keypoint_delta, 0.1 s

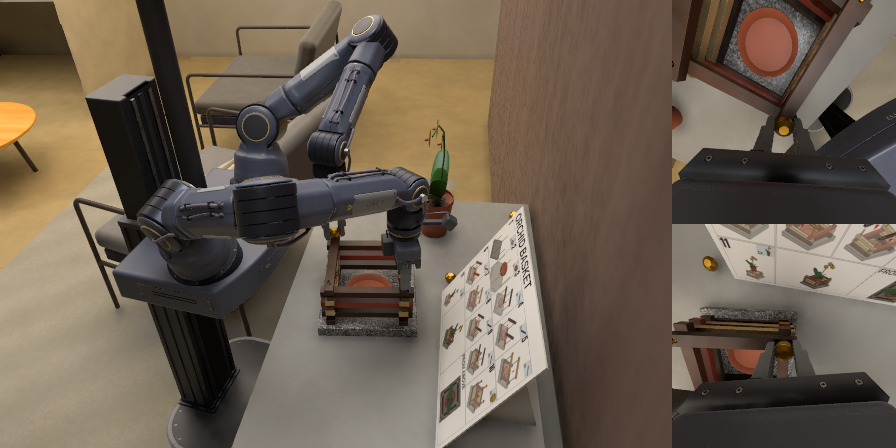R 95 789 868, 0 100 0, 6 0 -100, 25. L -52 789 1041, 0 100 1, -94 0 -34, 25. Base. Camera 937, -4 59 81, 100 6 0

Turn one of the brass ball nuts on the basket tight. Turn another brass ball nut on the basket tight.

R501499500511501473489501526 L501499499521500517476500481 B500500500
